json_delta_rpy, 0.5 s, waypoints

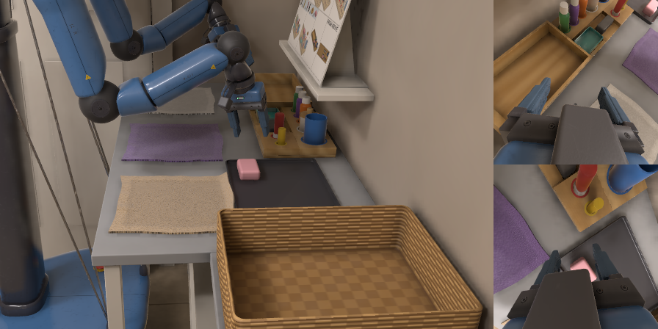R 521 -145 87, 24 17 -96, 92 -36 17, 63. L 521 323 126, 36 -56 -74, -84 -54 0, 94. Base. Camera 361 -1495 624, 10 90 -42, 99 -9 4

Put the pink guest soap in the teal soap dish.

{"right": {"position": {"x": -10.5, "y": -65.6, "z": -28.6}, "rotation": {"roll": -9.9, "pitch": 8.8, "yaw": 17.1}}, "base": {"forward": -0.2, "left": 0.1, "turn_left": 0.0}}
